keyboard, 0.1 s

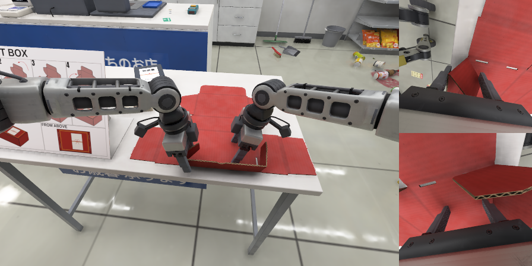R 110 451 382, -24 97 3, -11 0 -99, 75. L -30 428 334, 21 98 -2, 11 -1 99, 64. Base. Head 8 45. Camera 1268, 0 71 71, 100 0 0

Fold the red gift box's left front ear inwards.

L> d2 x1
